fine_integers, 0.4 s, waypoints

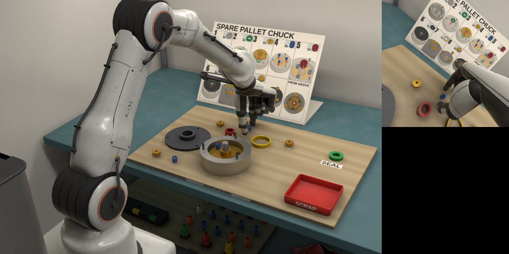R 752 -11 34, -1 0 -100, 100 4 -1, 22, tips 21 36 177, 21 97 178, 9 61 103, -14 57 92, -30 56 82. Base. Camera -450 -595 776, 72 49 -49, 53 -85 -6
75205,-1103,3371,-21715,-22645,60,2172,2095,3604,17652,2107,9719,17798,906,6093,10304,-1384,5668,9228,-3032,5612,8223,0,0,0

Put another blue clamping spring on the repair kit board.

75231,-1140,3616,-21715,-22644,64,2154,2115,3603,17655,2067,9693,17794,833,6198,10517,-1380,5750,9424,-3036,5511,8488,1,-1,0
